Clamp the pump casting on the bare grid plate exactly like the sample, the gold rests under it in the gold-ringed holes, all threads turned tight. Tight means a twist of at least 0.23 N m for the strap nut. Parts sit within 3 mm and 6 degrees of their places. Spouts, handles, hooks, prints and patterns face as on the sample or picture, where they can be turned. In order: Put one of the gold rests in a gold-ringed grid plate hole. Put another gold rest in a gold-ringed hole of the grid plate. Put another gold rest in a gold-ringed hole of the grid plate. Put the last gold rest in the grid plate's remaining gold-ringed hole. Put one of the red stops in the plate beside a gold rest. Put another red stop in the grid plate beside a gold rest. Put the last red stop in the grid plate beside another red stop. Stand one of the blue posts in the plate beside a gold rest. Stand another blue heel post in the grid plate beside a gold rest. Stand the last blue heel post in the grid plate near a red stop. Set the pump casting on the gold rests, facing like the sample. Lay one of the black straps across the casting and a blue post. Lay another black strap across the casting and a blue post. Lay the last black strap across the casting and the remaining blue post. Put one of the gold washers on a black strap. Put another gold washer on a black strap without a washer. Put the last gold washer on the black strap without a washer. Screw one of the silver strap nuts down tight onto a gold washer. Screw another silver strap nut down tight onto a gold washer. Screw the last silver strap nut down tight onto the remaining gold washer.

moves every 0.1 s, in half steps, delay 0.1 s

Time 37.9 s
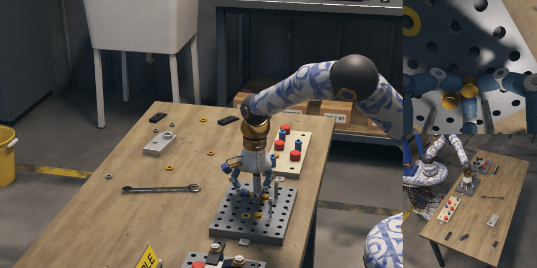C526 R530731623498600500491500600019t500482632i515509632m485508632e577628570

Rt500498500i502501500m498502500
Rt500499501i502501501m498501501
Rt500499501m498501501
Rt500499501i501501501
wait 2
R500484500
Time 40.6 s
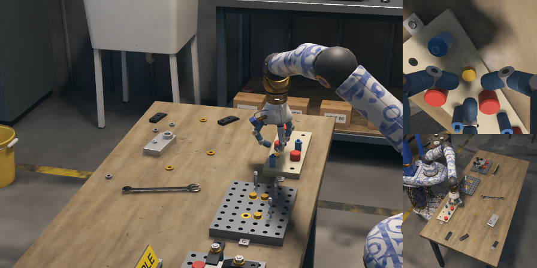C526 R550725680501600500481500598029t500478632i519511632m481511632e576636607

hold
R500508500e494506497
R500516498e492508499
R500526498e492510503
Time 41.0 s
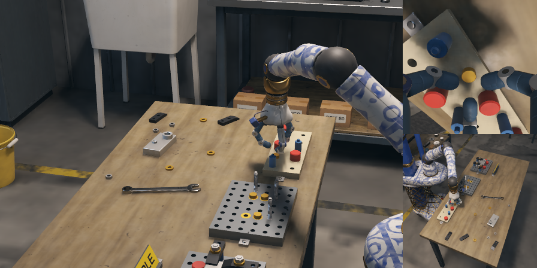C526 R550726680500600501481500598029t500478632i519511632m481511632e575637607

R500530500500500502500e493512505
R500526500
R500516500
R500508500
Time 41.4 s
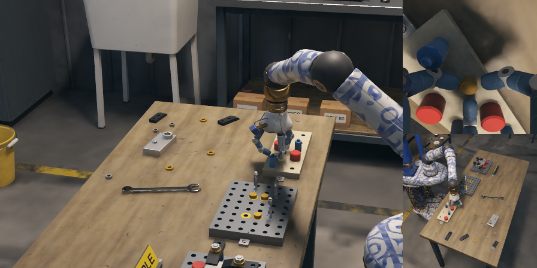C526 R550732680500600500481500598029t500478632i519511632m481511632e574639608

hold
hold
Rt500503501i498499501m502499501
Rt500505501i496498501m504498501
Rt500505500
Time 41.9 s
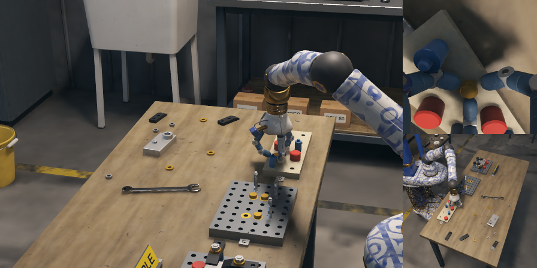C526 R550732680500600500481500598027t500479633i518511632m481511632e573639608

Rt500504500i496497500m504497500
Rt500504500i496497500m504497500
Rt500499500i496497500m504497500
Rt500500499i498499499m502499499
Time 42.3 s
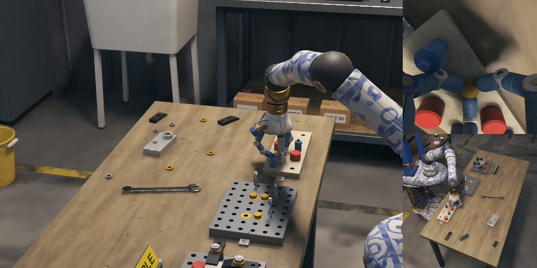C526 R550732680500600500481500598017t500484633i514508633m485509633e573639608

Rt500503497i495497496m505497496
Rt500507495i491495493m509495493
Rt500508495i490495493m510494493
Rt500507496
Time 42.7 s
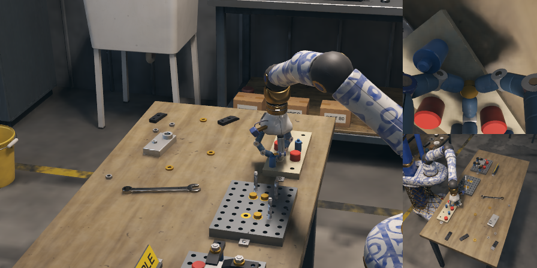C526 R550733680500600500481500598015t500484631i513507632m487508632e573639608

Rm509495494
hold
hold
R500490500
R500478500
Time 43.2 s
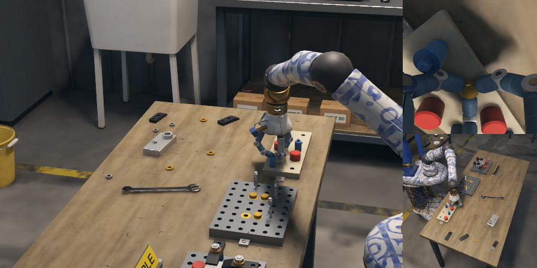C526 R550733680500600500481500598015t500484631i513507631m487507631e573639608

R500468500
R500460500
R498442498
R497428492
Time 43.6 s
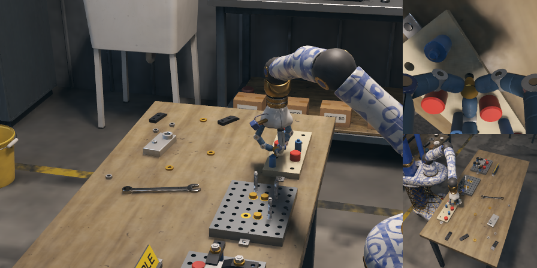C526 R550726680499600500481499598015t500484631i513508631m487507632e575637607

R490426469500498500500
R481438441500496498500
R470460414498496498500
R463480395498496500500e511470425
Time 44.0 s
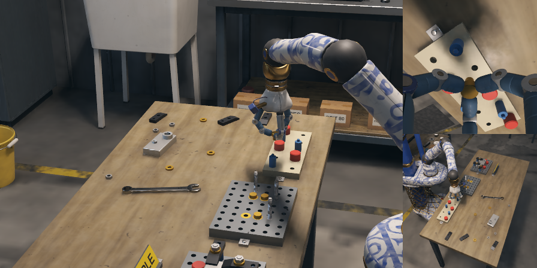C526 R548711673500600501479499598015t500484631i513508631m487507632e579629600

R461492388500494500500e512474423
R460498386500494500500
R461500388498494500500
R461502388498494500500
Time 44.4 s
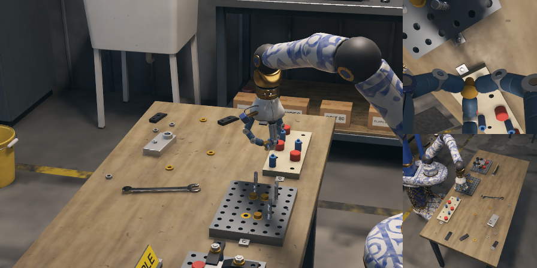C526 R539708649499600501475499597015t500484631i513508631m487507632e583623583

R461500388498494500500
R461502388498494498500
R459510388500494500500i491494494e509500447
R461522392500494500500e502506448
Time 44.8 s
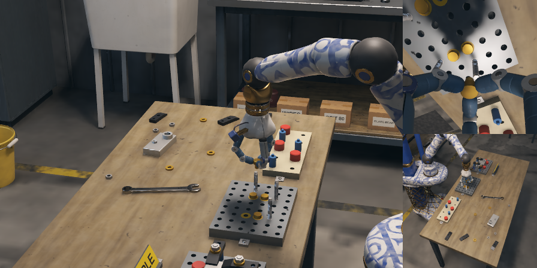C526 R531709624500600500471500596015t500484631i513508631m487507632e587620571

R469544408498494500500e491514459
R476564431
R485566462500498500500
R494556485
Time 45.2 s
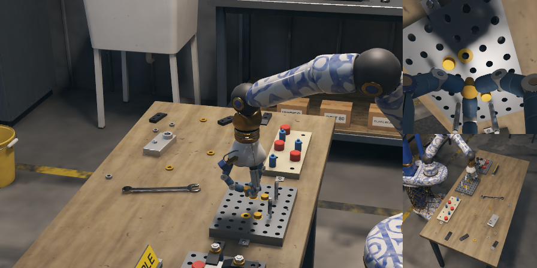C526 R524718603500600500468500595015t500484631i513507631m487508631e585623561

R499532496498498502500
hold
hold
hold
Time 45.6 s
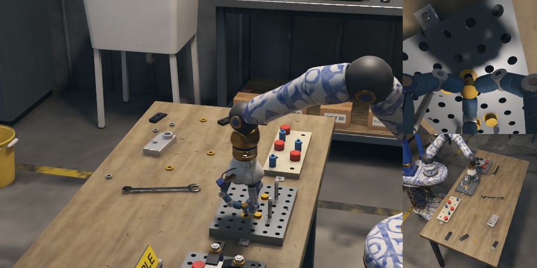C526 R523726601500600500466500594015t500484631i513507631m487508631e582625560

R502502500500500502500
R502506498498500504500
R502506498
R500506500
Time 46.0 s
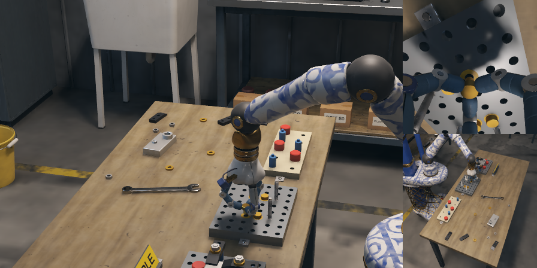C526 R524727601499600499466500594015t500484631i513507631m487508631e583625561

R500508500
R500508502
R502510502
R500510500m508494494
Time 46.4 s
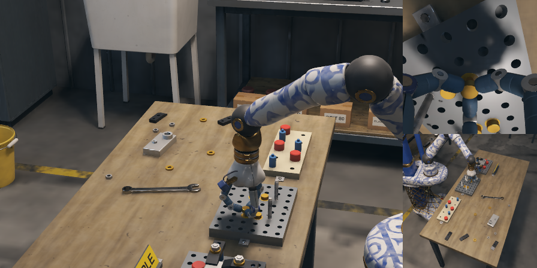C526 R524728601498600499466501594015t500484631i513507631m487508631e582625561

R500510500
R500510500
hold
hold
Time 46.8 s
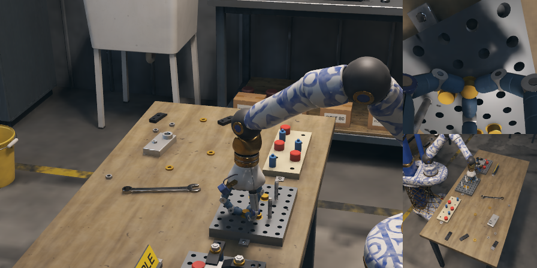C526 R524731601498600499467501594015t500484631i513507631m487507631e581626561

hold
Rt500503498i496497497m504497497
Rt500500499i499500500m501500500
Rt500499500i501500500m499500500
Rt500499500i501501500m499501500
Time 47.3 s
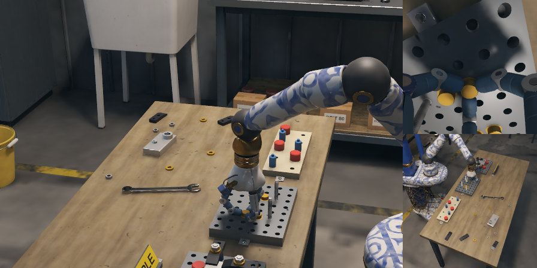C526 R524731601498600499466501594016t500483632i514508632m486507632e581626561

Rt500498500i502501500m498501500
Rt500497500i502501500m498501500
Rt500497500i503501500m498501500
Ri502501500m498501500
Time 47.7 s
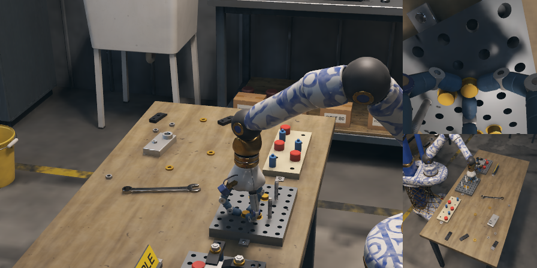C526 R524731601498600499466501594021t500480632i516509632m484509632e581626561

Ri502501500m498502500
Ri501501500
hold
Rt500500501
hold
Ri501501500
hold
R500492500t500494500i505503500m495503500
R500480500t500492500i506504501m494504501
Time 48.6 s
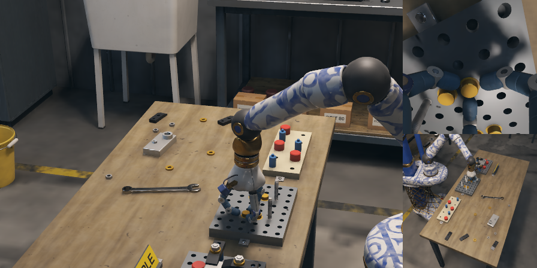C526 R524731601498600499466501594026t500479633i518511632m482511632e581626561

R503460504
R508438515t500497500i503502500m497502500
R518430534500502500500
R533436560
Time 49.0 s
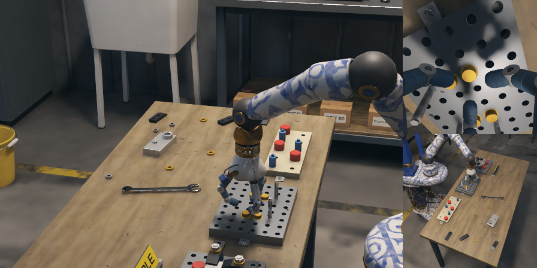C526 R524722603498600499466500594040t500471633i524514633m476514633e585623562

R544454582500502498500e518482530
R553474595e506490535
R554488599500502498500
R556496602
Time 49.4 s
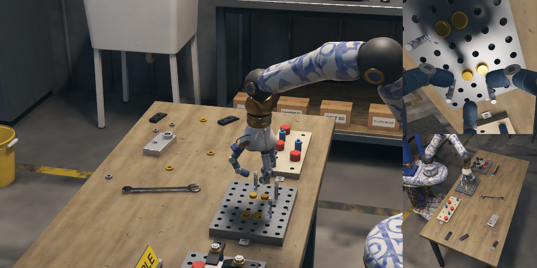C526 R533712619498600499468500595041t500471633i524514632m476514632e590618569

R556500602502504498500
R556500600
R554498601
R554498601502502498500
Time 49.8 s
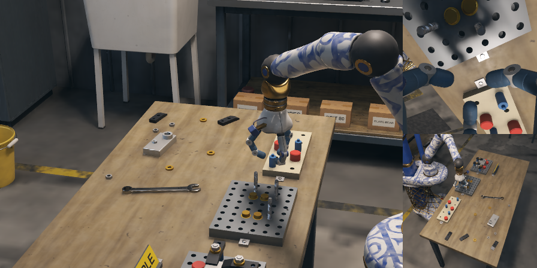C526 R546711642499600499470500595041t500471633i524514632m476514632e589618580

R554502599e483518554
R556504600502502500500e483522560
R551514591
R539534573502502500500
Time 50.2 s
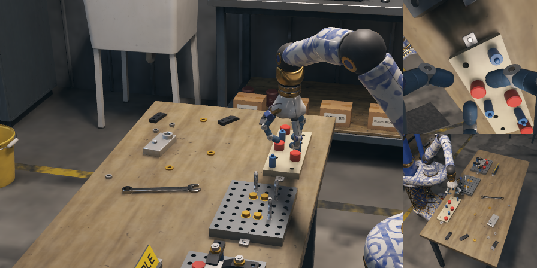C526 R558712664500600500471500596041t500471633i524514632m476514632e586622593

R524548547
R511552522
R505540507
R500518500
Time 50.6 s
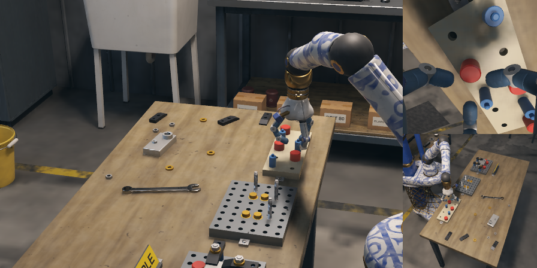C526 R564721676500600500472500596041t500471633i524514632m476514632e582627603

R500504500
hold
hold
R498506500500502498500
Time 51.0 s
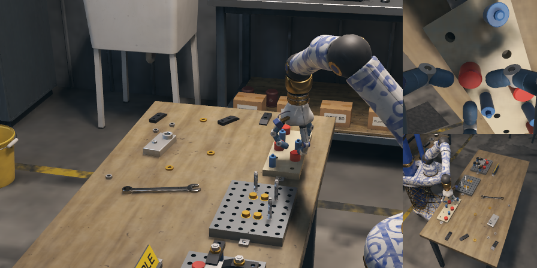C526 R564724676499600501472499596041t500471633i524514632m476514632e582628603

R498514502
R498522502
R500524500
R500518500
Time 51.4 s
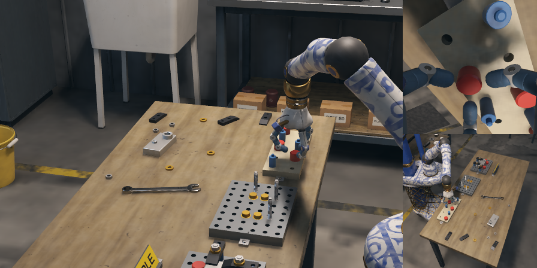C526 R564727676500600501473500596041t500471633i524514632m476514632e580630604

R500512500
hold
hold
Rt500505500i498499500m502498500
